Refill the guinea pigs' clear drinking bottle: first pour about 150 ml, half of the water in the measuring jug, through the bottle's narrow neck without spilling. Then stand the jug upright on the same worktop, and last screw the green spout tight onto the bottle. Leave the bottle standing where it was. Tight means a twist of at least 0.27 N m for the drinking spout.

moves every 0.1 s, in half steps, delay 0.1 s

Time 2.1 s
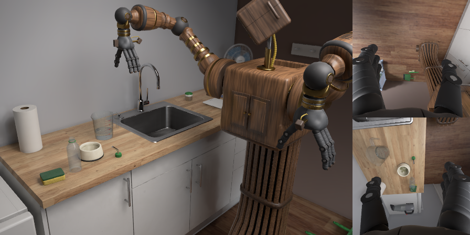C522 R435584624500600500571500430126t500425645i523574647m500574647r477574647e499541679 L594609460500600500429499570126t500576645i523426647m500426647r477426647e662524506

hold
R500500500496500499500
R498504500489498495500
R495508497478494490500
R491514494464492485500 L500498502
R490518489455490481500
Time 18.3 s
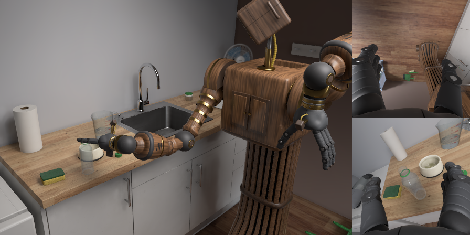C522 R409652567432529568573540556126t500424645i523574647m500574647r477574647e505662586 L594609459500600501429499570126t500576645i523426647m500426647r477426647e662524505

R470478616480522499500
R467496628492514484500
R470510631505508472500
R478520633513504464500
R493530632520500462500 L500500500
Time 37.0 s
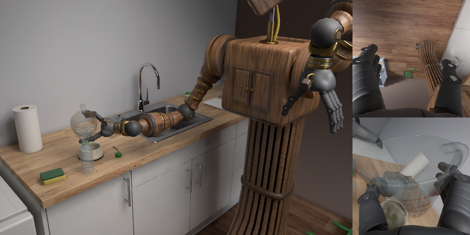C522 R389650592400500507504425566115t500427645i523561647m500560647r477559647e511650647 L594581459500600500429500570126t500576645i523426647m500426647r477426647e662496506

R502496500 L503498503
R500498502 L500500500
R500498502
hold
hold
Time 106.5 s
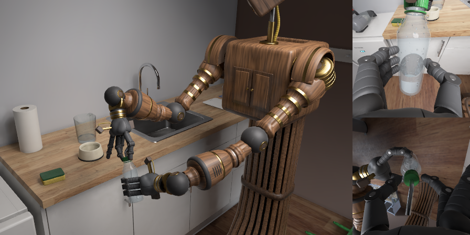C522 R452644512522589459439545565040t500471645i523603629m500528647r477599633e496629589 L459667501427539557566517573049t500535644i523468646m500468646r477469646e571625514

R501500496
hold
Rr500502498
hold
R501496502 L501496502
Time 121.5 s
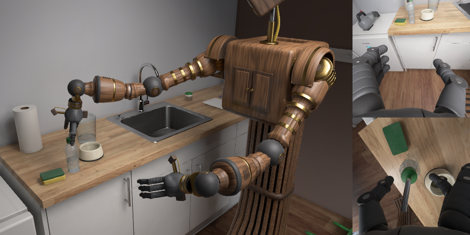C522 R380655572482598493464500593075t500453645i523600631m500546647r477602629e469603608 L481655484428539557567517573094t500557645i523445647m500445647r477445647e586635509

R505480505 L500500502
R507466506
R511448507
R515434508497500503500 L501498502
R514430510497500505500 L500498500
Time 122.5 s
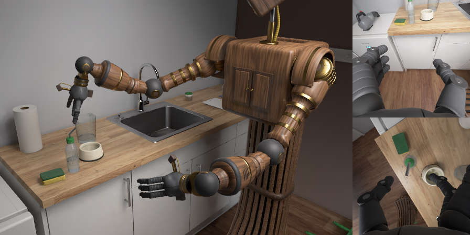C522 R385626574472595489464500593075t500453645i523603629m500546647r477602629e469608617 L481655484428539557567517572094t500557645i523445647m500445647r477445647e586635509

R506474499498500508500
R502488499499500504500 L500500500
hold
hold
hold
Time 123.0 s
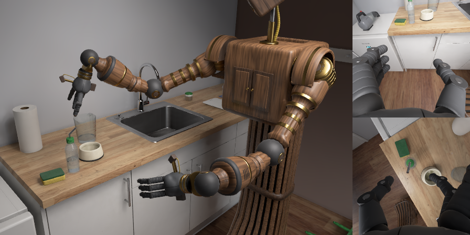C522 R386621574468594488464500593075t500453645i523603629m500546647r477602629e470609618 L481655484428539557567517572094t500557645i523445647m500445647r477445647e586635509

hold
hold
hold
R503498503
R503496503
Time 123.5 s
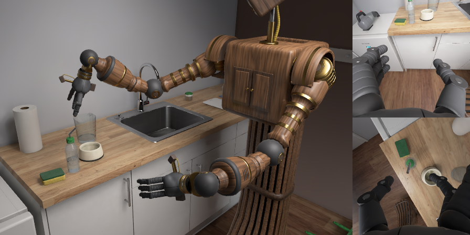C522 R386621575468594488464500593075t500453645i523603629m500546647r477602629e470609619 L480655484428539558567517572094t500557645i523445647m500445647r477445647e586635509

R502498499 L502498500
R499500494 L500500498
hold
hold
R501498502
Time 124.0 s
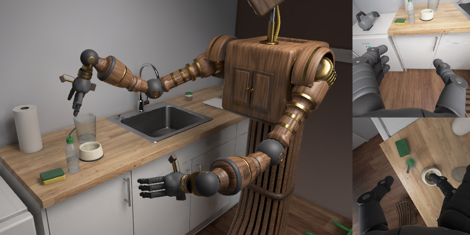C522 R386621574468594487464500593075t500453645i523603629m500546647r477602629e470609618 L481655484428539557567517573094t500557645i523445647m500445647r477445647e586635509

hold
hold
R501500504 L500500502
hold
hold
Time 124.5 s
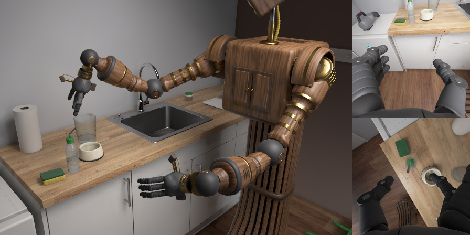C522 R386621575468594488464500593075t500453645i523603629m500546647r477602629e470609618 L481655484428539557567517572094t500557645i523445647m500445647r477445647e586635509

hold
L502498500
R502496500
R502498500 L500498502
R500500502
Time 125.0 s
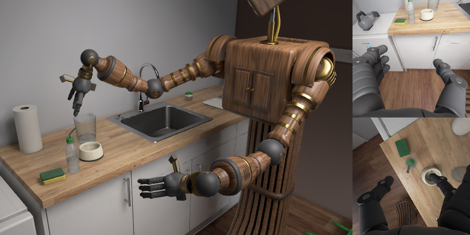C522 R386621574468594487464500593075t500453645i523603629m500546647r477602629e470609618 L481655484428539557567517572094t500557645i523445647m500445647r477445647e586635509

hold
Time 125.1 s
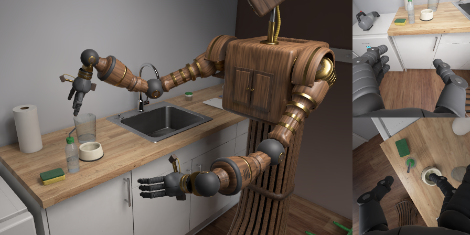C522 R386621574468594487464500593075t500453645i523603629m500546647r477602629e470609618 L481655484428539557567517572094t500557645i523445647m500445647r477445647e586635509

hold
hold
hold
hold
R501500496
hold
hold
hold
L501498502
L501498502
R500498500 L500498498
R499500498
L501500496
hold
hold
hold
R501498502
R501498504 L500500502
hold
hold
R502498500 L501498502
hold
R501498502
hold
hold
R500500502
hold
R502498500
hold
R501500496
hold
hold
R503496505
R503496505
R500498498
R499500494
hold
hold
hold
hold
R501500502
R501500502
R501498504 L501498502
L500498502
hold
L498500501
hold
hold
hold
R502498500 L502498500
R502498499 L502498499
hold
hold
R500500500
hold
hold
hold
hold
L501498502
R502498499
R500500498 L500500498
hold
hold
hold
R501498502
hold
hold
L500500500
hold
R501498502
hold
R501498502 L502498500
R500500502 L498500501
hold
R500500502
hold
L502498500
hold
R501498496 L502500499
hold
hold
L500498500
R503498505 L501496504
R503498505 L501496502
R500498498 L502500499
R499500494
hold
hold
hold
hold
L501498502
L500498502
hold
hold
R501498502
L502498500
L500500502
hold
hold
L500498500
hold
hold
hold
L502500499
hold
hold
hold
L501498502
R501498502
R500498498
hold
hold
R500500498
hold
hold
hold
hold
hold
R501498504
hold
R503498505 L501498502
R499500504 L498500501
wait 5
R503500497
hold
hold
hold
hold
R501498504 L501498502
R503496505
R502498500 L501498502
R499500494 L500500498
done
